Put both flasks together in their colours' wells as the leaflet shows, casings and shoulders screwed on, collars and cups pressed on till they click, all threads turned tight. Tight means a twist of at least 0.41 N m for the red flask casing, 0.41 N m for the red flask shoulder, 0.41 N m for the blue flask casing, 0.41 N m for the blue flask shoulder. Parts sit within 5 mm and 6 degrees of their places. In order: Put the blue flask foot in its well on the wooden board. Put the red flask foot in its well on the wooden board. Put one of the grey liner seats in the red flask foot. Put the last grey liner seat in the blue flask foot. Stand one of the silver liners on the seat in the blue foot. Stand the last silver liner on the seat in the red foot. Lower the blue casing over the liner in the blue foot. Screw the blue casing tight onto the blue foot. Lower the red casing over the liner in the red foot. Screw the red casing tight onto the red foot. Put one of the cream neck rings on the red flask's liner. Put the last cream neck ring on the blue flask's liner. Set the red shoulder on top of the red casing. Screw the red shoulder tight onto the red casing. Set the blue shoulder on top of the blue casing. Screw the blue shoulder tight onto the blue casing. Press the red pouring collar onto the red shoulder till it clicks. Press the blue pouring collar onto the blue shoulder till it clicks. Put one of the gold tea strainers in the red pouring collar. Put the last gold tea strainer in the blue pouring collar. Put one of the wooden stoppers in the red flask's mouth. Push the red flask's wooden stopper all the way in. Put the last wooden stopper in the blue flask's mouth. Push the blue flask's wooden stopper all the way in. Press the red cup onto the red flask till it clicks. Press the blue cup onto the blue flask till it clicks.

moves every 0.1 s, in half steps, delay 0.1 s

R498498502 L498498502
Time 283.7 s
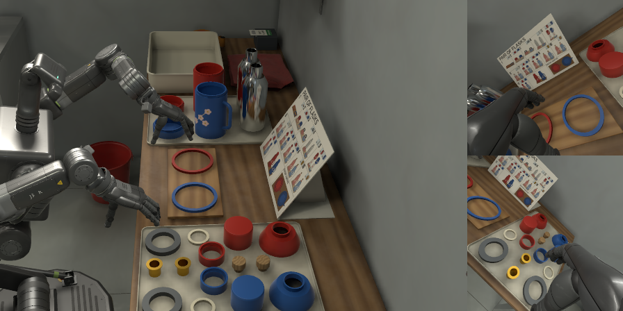C535 R442737513500600500596500527096t515488623i521606624m504606625r487607622l472604602e351709473 L460739612500600500404500473096t515512623i521394624m504394625r487393622l472396602e405705678

R496492501 L496492501
R496482501e506502487 L496482501e505504495
R494468501500500498500e511496480 L494468501500500498500e507500493
R496458501e512482478 L494456499e502488490
R494450501e513472480 L494448499500500498500e498480488
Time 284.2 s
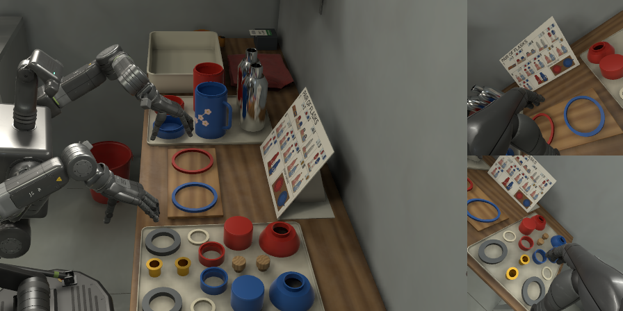C535 R442731513501600500596499527096t515488623i521606624m504606625r487607622l472604602e353707470 L459733612501600500404501473096t515512623i521394624m504394625r487393622l472396602e405704677

R496442501e515466482 L496442501e496476487
R498444502e512464486 L498446502e496474487
R500456502e510466487 L499456504e494474489
R500460502e508468489 L500460502e493472491
R500460502e508468489 L500462502e493472491
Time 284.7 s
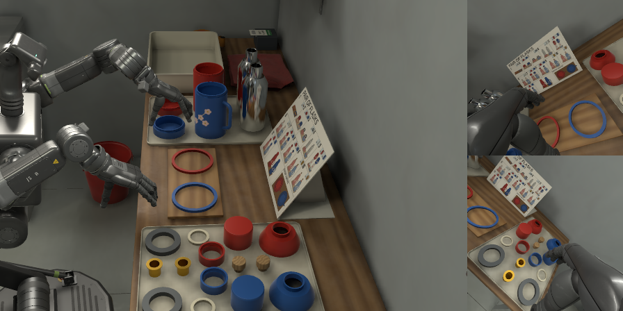C535 R441720512500600500596499527096t515488623i521606624m504606625r487607622l472604602e355700467 L459721612501600500404501473096t515512623i521394624m504394625r487393622l472396602e404699675

R500456502e507466491 L500460502e494472489
R500458502e507466491 L498460502e495472491
R499458504e507466491 L498460502e496472489
R499458504e507466491 L500458502e496470489
R500456502e507464493 L502456502e496470489
